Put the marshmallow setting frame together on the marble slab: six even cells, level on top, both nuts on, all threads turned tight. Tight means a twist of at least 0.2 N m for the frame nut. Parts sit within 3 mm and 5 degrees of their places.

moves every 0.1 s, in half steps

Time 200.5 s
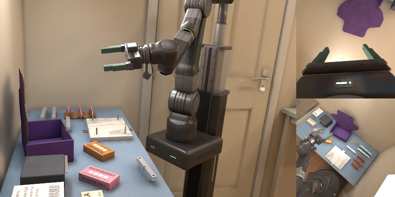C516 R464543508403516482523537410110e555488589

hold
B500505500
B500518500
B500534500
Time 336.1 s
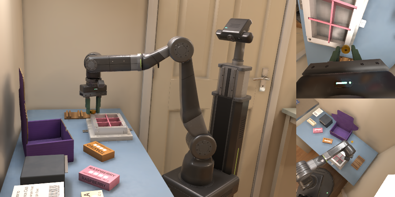C516 R446613564500600500426500433036e536534555

R502498498500430500500
R502498500500466500464
R502498500500488500500
hold
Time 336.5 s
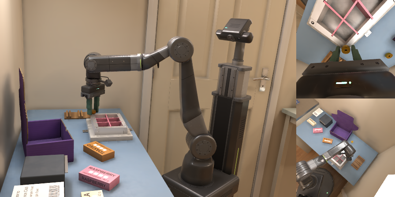C516 R446613564500600500453500412033e536534555

hold
hold
hold
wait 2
R502498500500546502500
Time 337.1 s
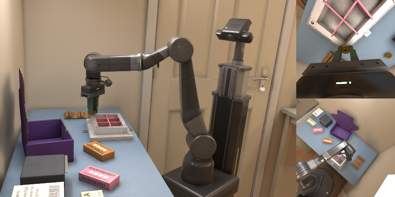C516 R446613564500600500453500412024e536534555

R502498500500592502500
R502498500500608500500
R502498500500610500500
R502498500500610500500
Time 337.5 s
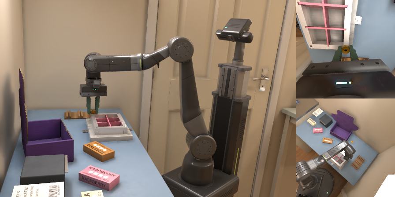C516 R446613564500600500405500468024e536534555

R502498500500610500500
R502498500500610500500
R502500500500610500500
R502500500500610500500
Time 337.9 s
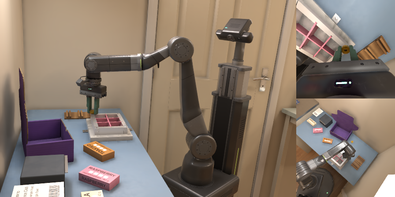C516 R446613564500600500413500549024e536534555

R502500500500610500500
R502500500502610500500
R502500500502610500500
R504500501500610500500
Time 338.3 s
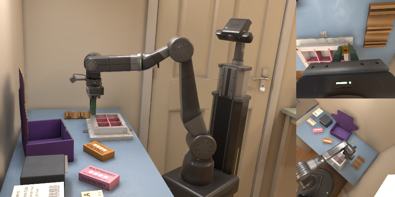C516 R446613564500600500478500598024e536534555

R504500501500612500500
R504500501500612500500
R504500501500610500500
R504500501500610500500
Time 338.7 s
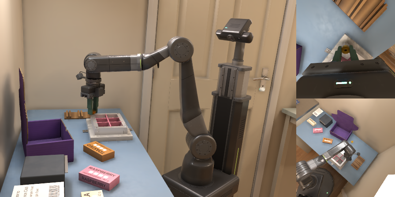C516 R446613564500600500558500582024e536534555

R504500501500610500500
R502500500500610500500
R502500500500610500500
R502500500500610500500
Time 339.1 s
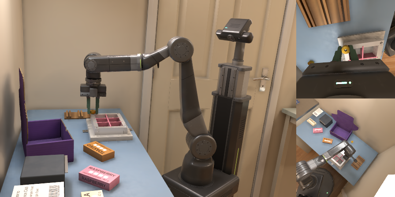C516 R446613564500600500599500512024e536534555

R502500500500610500500
R502500500500610500500
R502500500500610500500
R502500500500610500500
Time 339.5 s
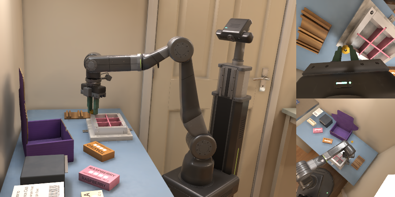C516 R446613564500600500575500434024e536534555

R502500500500604500500
R502500500500570500500
R502500500500534500512
R502500500500512500500
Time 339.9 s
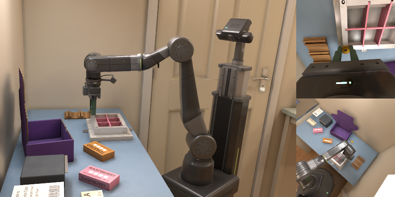C516 R446613564500600500531500405024e536534555

hold
hold
hold
R502498498
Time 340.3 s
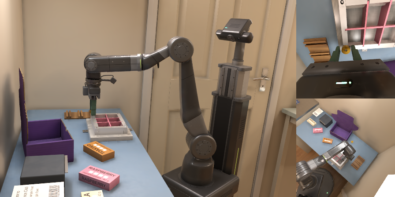C516 R446614564500600500530500404036e536534555

R502498498500492500500
R502498498500454500500
R502498500500412500500
R502498500500394500500
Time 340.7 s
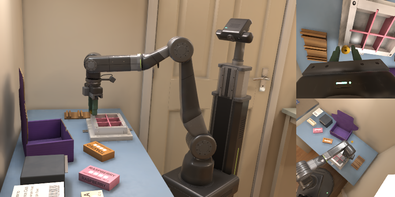C516 R446613564500600500560500420036e536534555

R502498500500390500500
R502498498500390500500
R502498498500390500500
R502500500500390500500
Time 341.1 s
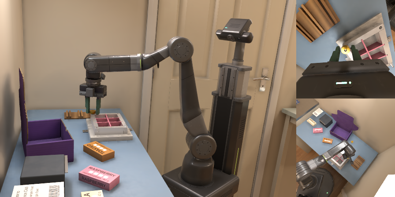C516 R446613564501600500600499491036e536534555

R502500500500390500500
R502498500500390500500
R502498498500390500500
R502498498500390500500
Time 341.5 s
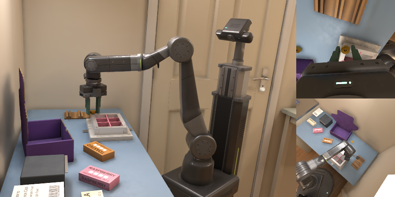C516 R446613564500600500574500568036e536534555

R502498500500390500500
R502498500500390500500
R502500500500390500500
R502500498500390500500
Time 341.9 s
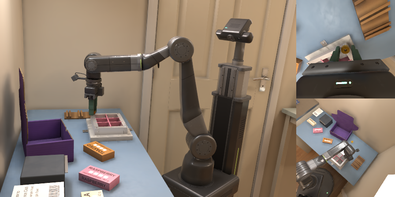C516 R446613564500600500499500600036e536534555

R502498498500390500500
R502498498500390500500
R502498500500390500500
R502498500500390500500
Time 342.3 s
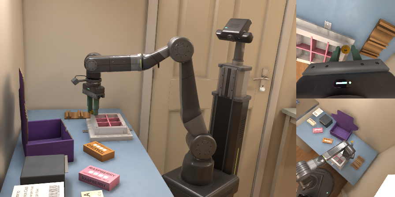C516 R446613564500600500425500566036e536534555

R502500500500390500500
R502500498500390500500
R502498498500390502500
R502498498500390502500
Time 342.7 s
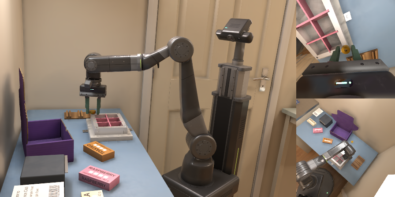C516 R446613564500600499401500489036e536534555

R502498500500390500500
R502500500500390500500
R502498500500396500500
R502498498500430500500
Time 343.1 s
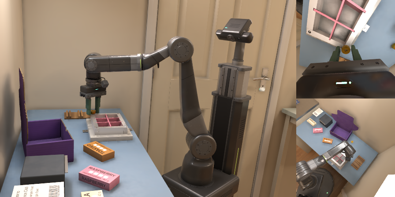C516 R446613564500600499440500420036e536534555

R500498498500466502464
R502498500500488502500
R502498500
hold
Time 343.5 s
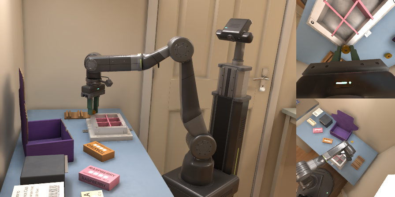C516 R446613564500600499454499411025e536534555

hold
hold
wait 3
R502500500502546500500
R502500500502594500500
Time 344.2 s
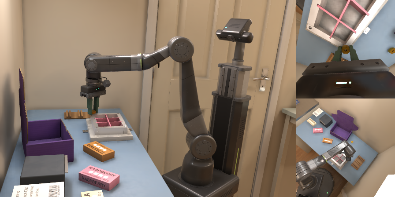C516 R446613564500600499434499425024e536534555

R502500500500610500500
R502500500500610500500
R502500500500610500500
R502500500500610500500
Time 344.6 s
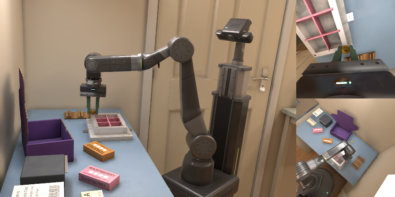C516 R446613564499600500400499499024e536534555

R502500500500610500500
R502500500500610500500
R502500500500610500500
R502500500500610500500
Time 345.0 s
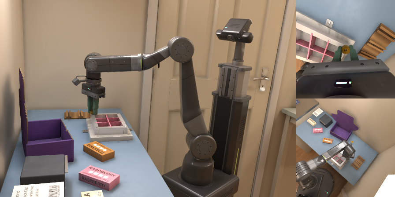C516 R446613564500600500432499574024e536534555

R502500500500610500500
R502500500500610500500
R502500500500610500500
R502500500500612500500
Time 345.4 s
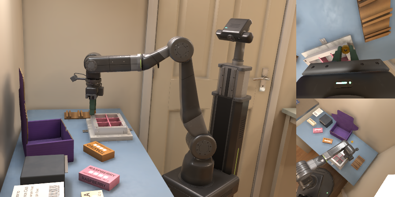C516 R446613564500600501509499600024e536534555

R502500500500612500500
R502500500500610500500
R502500500500610500500
R502500500500610500500
